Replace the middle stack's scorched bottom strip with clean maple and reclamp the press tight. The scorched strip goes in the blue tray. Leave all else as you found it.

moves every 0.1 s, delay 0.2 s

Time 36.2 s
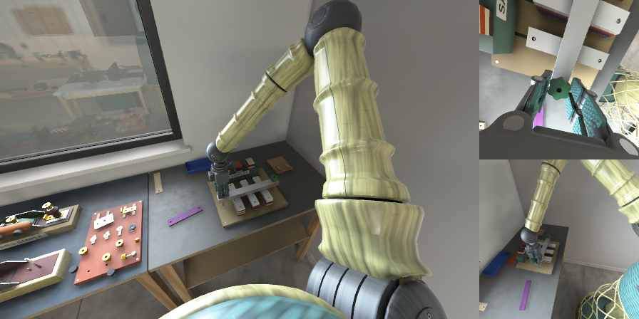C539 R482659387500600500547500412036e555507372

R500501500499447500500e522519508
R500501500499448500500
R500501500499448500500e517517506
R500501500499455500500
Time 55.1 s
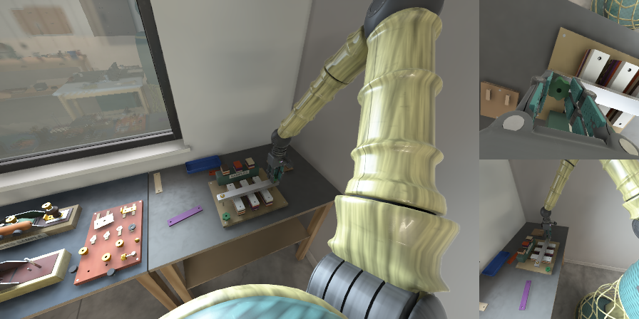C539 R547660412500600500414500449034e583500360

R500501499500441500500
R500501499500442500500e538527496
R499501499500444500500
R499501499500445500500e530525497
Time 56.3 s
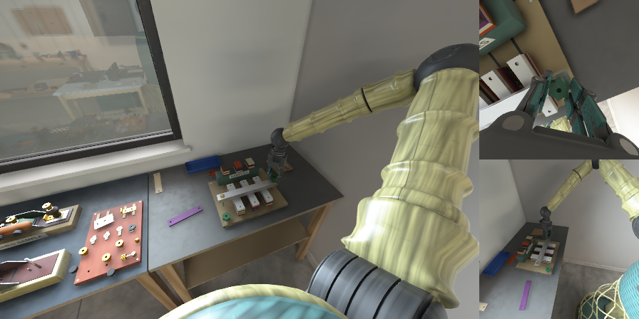C539 R547660413500600500594500465037e620525356

hold
hold
hold
hold
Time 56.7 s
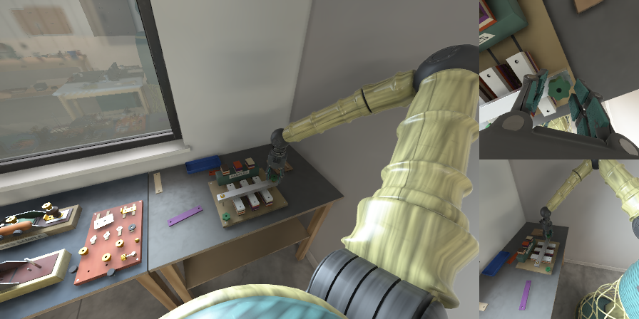C539 R547660412500600500594500466050e620525356

hold
R499499499
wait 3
R499499499500519500500
R500499499500538500500e488487502
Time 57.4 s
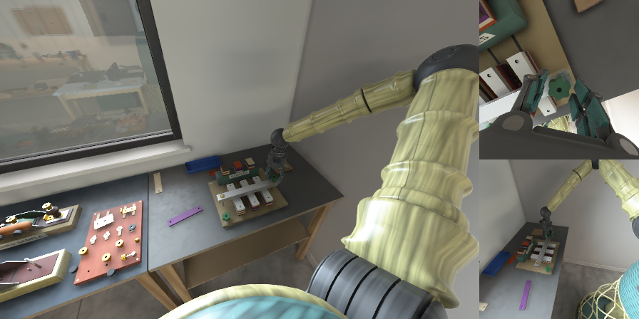C539 R547660412500600500594500466050e620525356

R499499500500548500500
R499499500500552500500e480482503
R500499500500555500500
R500499499500557500500e473478503
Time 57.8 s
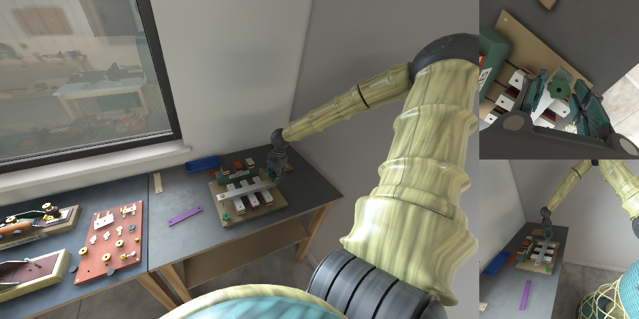C539 R547660412500600500562500422050e616520357

R500498499500557499500
R500499499500557499500e466478505
R499499500500558500500
R500499499500559500500
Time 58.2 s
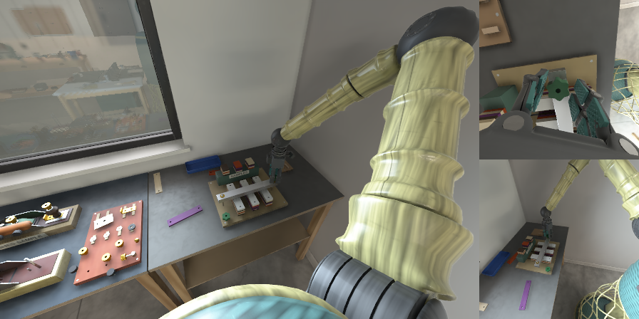C539 R547660412500600500483500401050e603510358

R500499500500560500500e457479504
R499499500500560499500
R499499500500560499500e458485503
R499499499500559500500
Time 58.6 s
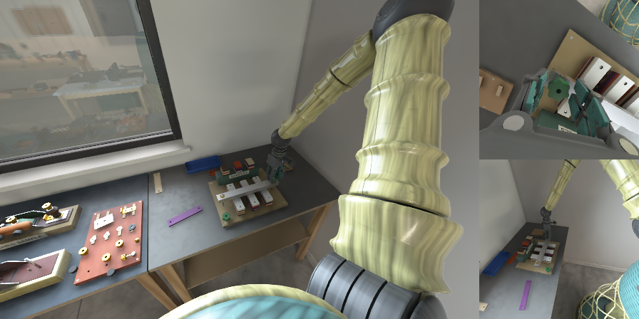C539 R547660412500600500413500451050e587501360

R500499499500559500500
R501499500500560500500
R499499500500560500500
R499499499500560500500
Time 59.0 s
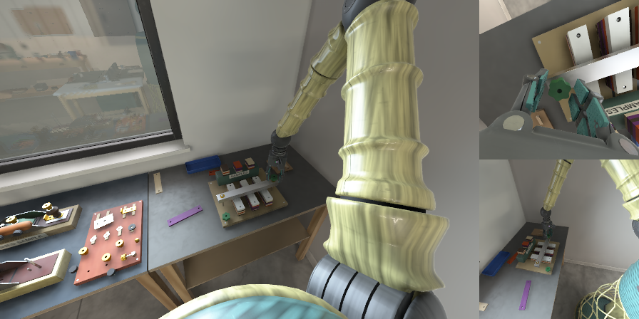C539 R547660412500600500407500536050e568495361

R500500499500560500500
R500500499500559500500e467499501
R500500500500559499500
R499499500500560500500e467501500
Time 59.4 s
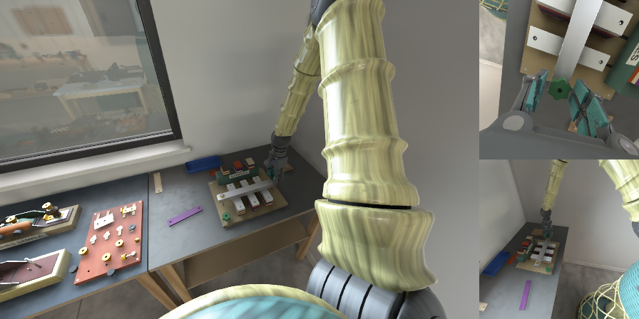C539 R547660412500600500470500596050e552493362

R499499499500560500500
R500499499500559500500
R500499500500560500500e464505499
R499499500500560500500
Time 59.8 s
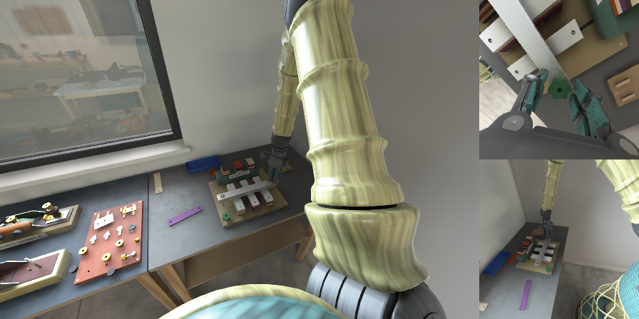C539 R547660412500600500556500583050e538493362

R500500499500560499500e460509499
R500500500500559499500
R499500500500549500500
R499499500500534500475
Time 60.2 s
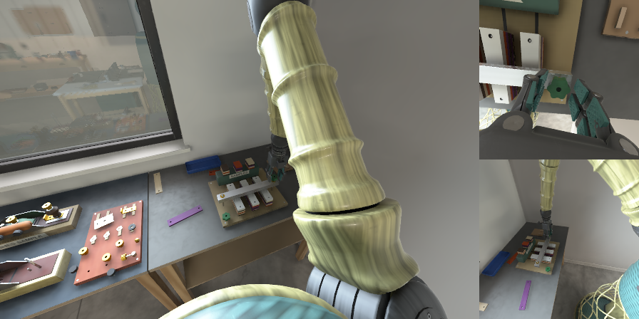C539 R547660412500600500600500508050e521496361

R500499499500518500500
hold
R501500499500501500500
hold
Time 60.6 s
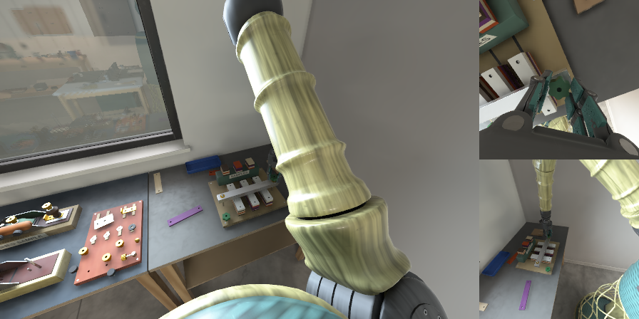C539 R547660412500600500594500465034e510500361

hold
R500500499500481500500
R500500499500462500500
R501500499500449500500
R501500499500442500500e543488502
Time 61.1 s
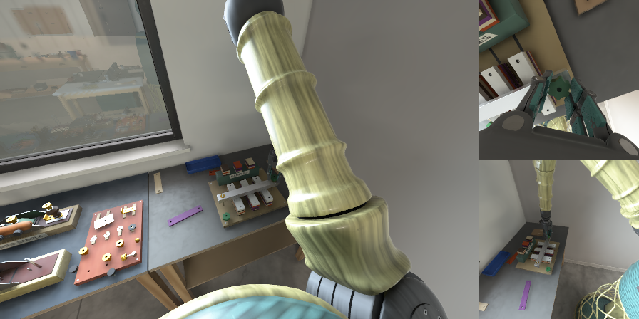C539 R547660412500600500597500475034e512499361

R500501500500440500500
R500501500500439500500
R500501500500439501500
R500501500500439501500
